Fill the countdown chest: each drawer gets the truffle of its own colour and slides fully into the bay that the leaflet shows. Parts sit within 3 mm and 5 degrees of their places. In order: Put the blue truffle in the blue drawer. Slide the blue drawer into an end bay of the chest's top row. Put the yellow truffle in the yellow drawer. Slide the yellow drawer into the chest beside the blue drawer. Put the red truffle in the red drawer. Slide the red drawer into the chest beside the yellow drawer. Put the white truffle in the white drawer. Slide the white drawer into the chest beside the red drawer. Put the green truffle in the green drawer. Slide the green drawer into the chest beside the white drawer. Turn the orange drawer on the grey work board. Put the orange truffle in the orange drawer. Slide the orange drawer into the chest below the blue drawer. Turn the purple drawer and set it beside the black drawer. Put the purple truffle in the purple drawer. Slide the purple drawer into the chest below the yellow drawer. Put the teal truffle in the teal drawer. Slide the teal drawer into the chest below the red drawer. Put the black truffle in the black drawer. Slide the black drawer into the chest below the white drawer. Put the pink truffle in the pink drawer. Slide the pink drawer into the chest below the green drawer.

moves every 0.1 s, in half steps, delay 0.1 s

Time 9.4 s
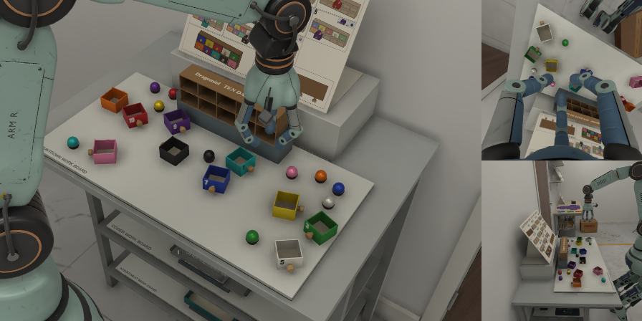C544 R517670435500600500422500562031t500476647i520512647m480512647e442579401

R500540500e500540502
R500540502e500540502
R502538502e500538502
R502542500e500538502
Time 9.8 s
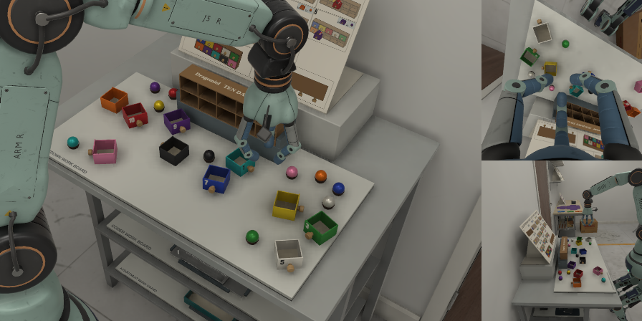C544 R517679435500600500422500562031t500476647i520512647m480512647e442588401

R500540500e500538502
R500540500e500538502
R500538502e500538504
R500540502e498540504
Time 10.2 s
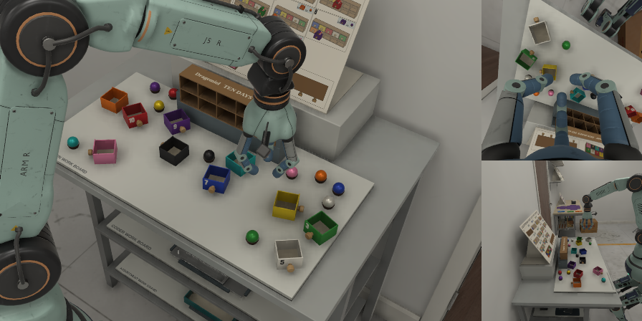C544 R517688435500600500422500562031t500476647i520512647m480512647e442596402

R500542500e498542504
R500540500e498542504
R502540500e498542504
R502542500e498542506
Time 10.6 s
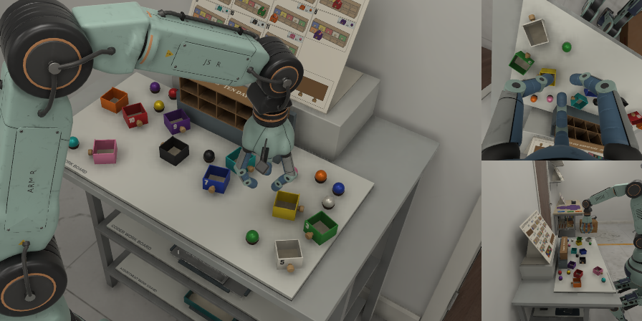C544 R517697436500600500422500562031t500476647i520512647m480512647e442605402

R500540500e496542506
R500534500e494542504
R500528500e492542504
R498520498e492532502
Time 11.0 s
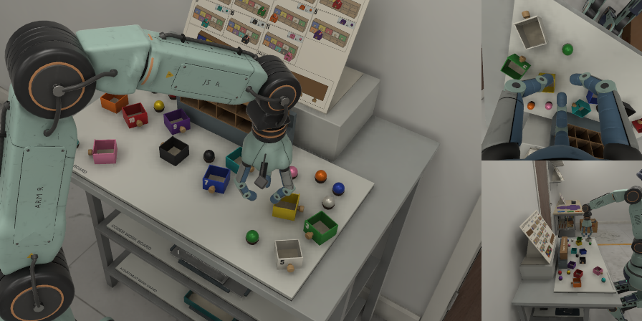C544 R517705436500600500422500562031t500476647i520512647m480512647e441614404

R498510498e494516500
hold
R500502500500500500500
hold
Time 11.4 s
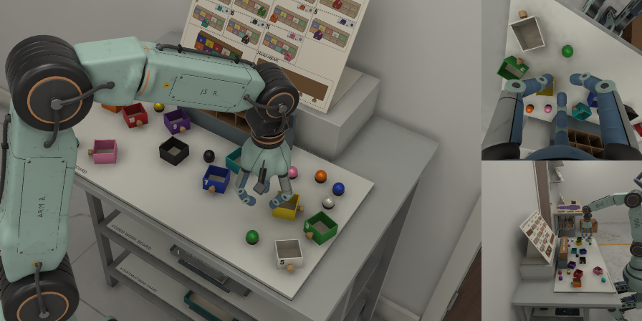C544 R517708435500600500422500562031t500476647i520512647m480512647e440619404

hold
R518506511
R537510522
R567516539500502500500
R590520554
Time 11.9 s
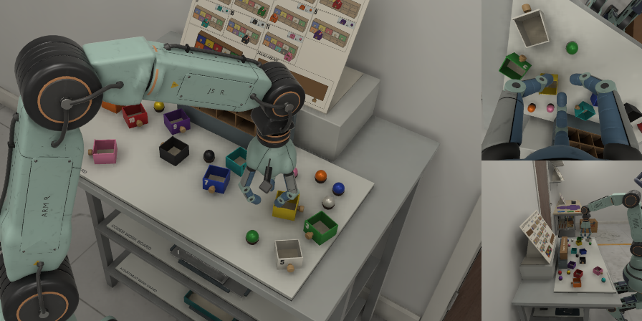C544 R519708437500600500422500562031t500476647i520512647m480512647e444620406

R606524562500502500500
R610526562502504498500
R608528562502504498500
R600528558
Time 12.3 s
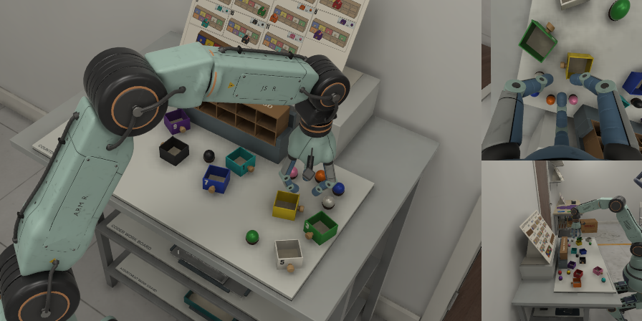C544 R539713449499600499423500564031t500476647i520512647m480512647e465631415

R574528543
R541524526
R518512511502502498500
R506504504
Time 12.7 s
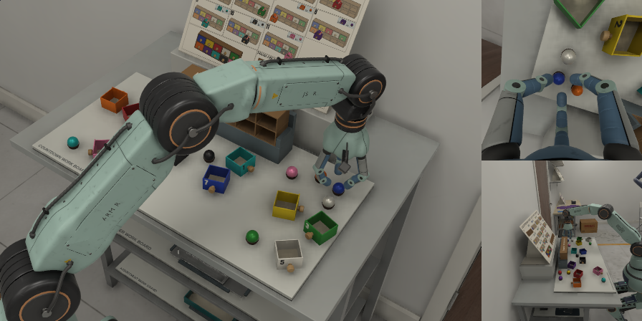C544 R558719460499600499424500565031t500476647i520512647m480512647e481646422

hold
hold
hold
R502514500t500505500i496497500m505497500
R504528500
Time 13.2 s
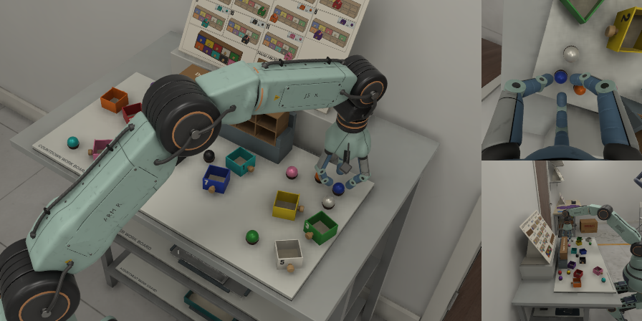C544 R559720460500600500424500565031t500476647i520512647m480512647e481647422

R504524500t500505500i495497500
R502514500t500505500i495498500m505497500
Rt500505500i495498500m505497500
R500504500t500505500i495497500m505497500
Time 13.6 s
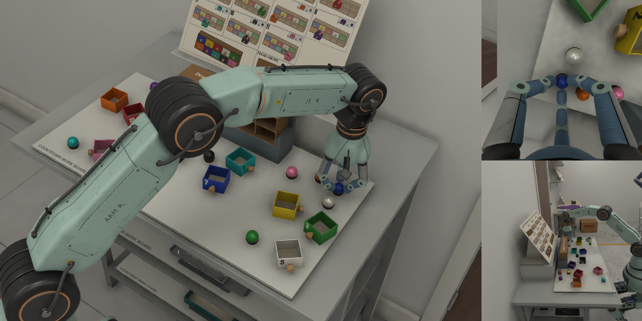C544 R559724460500600500424500565019t500482647i515509647m485509647e482648422

Rt500501499i498499499m502499499
Rt500506497i492495495m508496495
hold
Ri493496496
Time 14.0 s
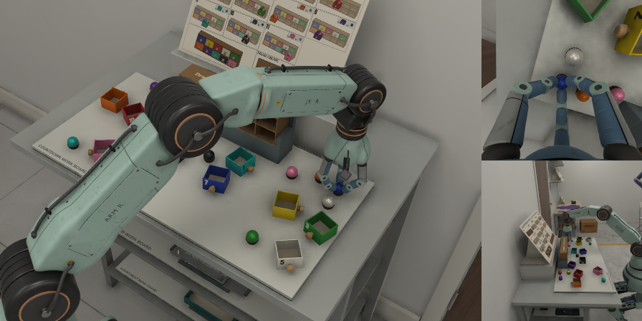C544 R559724460500600500424500565014t500485646i513507646m487507646e482648422

Rt500505498m507496497
hold
R500498500
R498486500
R494468500
R478448501t500504498i495498498
R456436502t500503499i496498499m503498498
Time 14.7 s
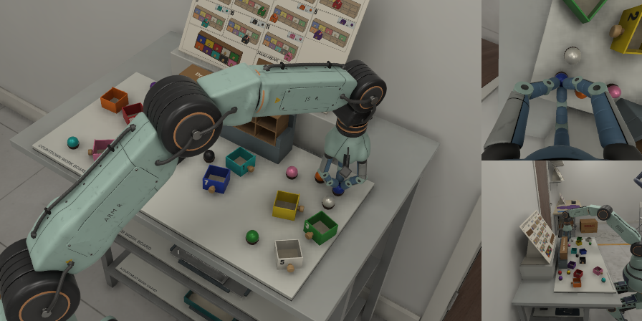C544 R559721460500600500424500565003t500489645i508505644m492504644e481647422

R426444505500502500500t500500502i501501503m500500503
R424464505500504500500t500500502i501501503
R456484504t500501502i500500502m501500502
Rt500504501i497498501m504498500
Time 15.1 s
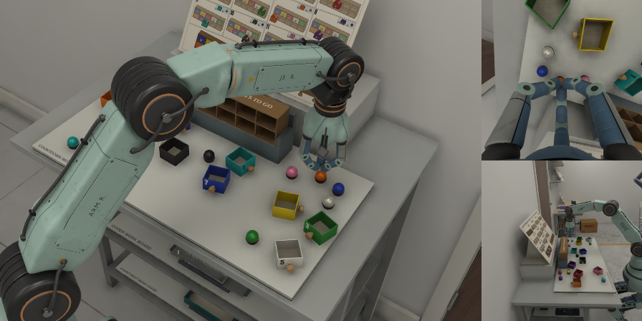C544 R545710461501600500425500566003t500490646i508505646m492504646e469636419

Rt500505500i496498500
Rm503499499
Rt500505498i494497497m506496497
R502502500t500501498i498498497m503498497
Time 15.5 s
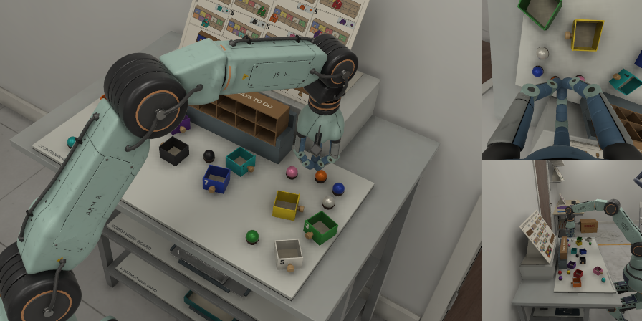C544 R544710461500600500425500567000t500492647i507504648m493504648e469635419

R506504498t500491499i506503499m494503499
R514506499t500484500i514508500m485508500
R522510499500502500500t500483500i515509500m484509500
R532516497
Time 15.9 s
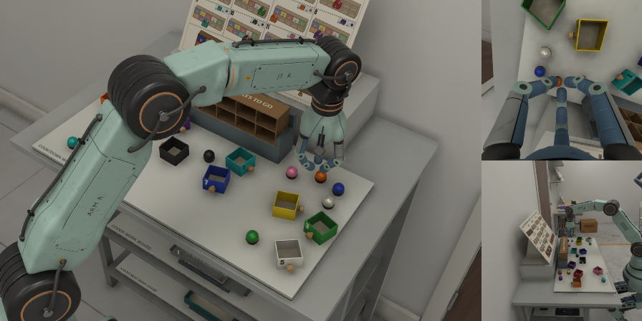C544 R546710461500600500425500567012t500485647i512507646m489506647e470636419

R538520496500502500500
R540524496500504500500
R536524495
R530524497
